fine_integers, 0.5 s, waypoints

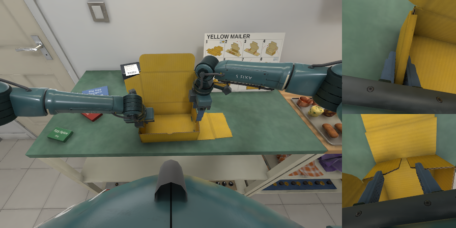R 514 -111 85, 5 1 -100, -99 -10 -5, 60. L 510 123 27, 44 2 -90, 6 -100 1, 14. Base. Head 0 48. Camera 106 0 523, 67 0 -74, 0 -100 0
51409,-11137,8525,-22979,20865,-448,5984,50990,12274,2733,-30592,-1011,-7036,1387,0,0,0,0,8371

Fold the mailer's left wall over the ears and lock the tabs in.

50699,-11242,6321,-23260,21110,-57,6584,51085,12701,3293,-30529,-985,-6898,412,-2,10,4,-10,8347
